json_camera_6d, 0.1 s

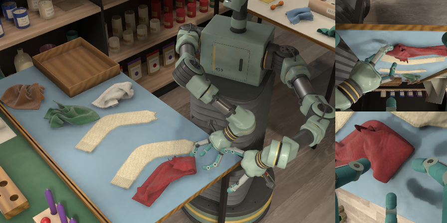R 130 184 1728, -66 61 43, 74 46 49, 65, tips 0 -40 147, 35 20 147, -35 20 147. L 247 206 1550, -40 32 86, -36 81 -47, 142, tips 0 82 147, 71 -41 146, -71 -41 147. Base. Camera 1315, -2 -76 -65
{"right": {"position": [0.130, 0.184, 1.728], "rotation": [-0.100, -0.647, 0.756, 0.743, 0.457, 0.489], "gripper": 0.065, "thumb": [0.000, -0.040, 0.147], "index": [0.035, 0.020, 0.147], "middle": [-0.035, 0.020, 0.147]}, "left": {"position": [0.247, 0.206, 1.550], "rotation": [0.841, 0.499, 0.208, -0.364, 0.807, -0.465], "gripper": 0.142, "thumb": [0.000, 0.082, 0.147], "index": [0.071, -0.041, 0.146], "middle": [-0.071, -0.041, 0.147]}, "base": [0.000, 0.000, 0.000]}

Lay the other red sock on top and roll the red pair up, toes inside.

{"right": {"position": [0.128, 0.189, 1.732], "rotation": [-0.100, -0.646, 0.756, 0.737, 0.462, 0.493], "gripper": 0.065, "thumb": [0.000, -0.040, 0.147], "index": [0.035, 0.020, 0.147], "middle": [-0.035, 0.021, 0.147]}, "left": {"position": [0.247, 0.206, 1.550], "rotation": [0.841, 0.500, 0.208, -0.364, 0.807, -0.465], "gripper": 0.142, "thumb": [0.000, 0.082, 0.147], "index": [0.071, -0.041, 0.146], "middle": [-0.071, -0.041, 0.147]}, "base": [0.000, 0.000, 0.000]}
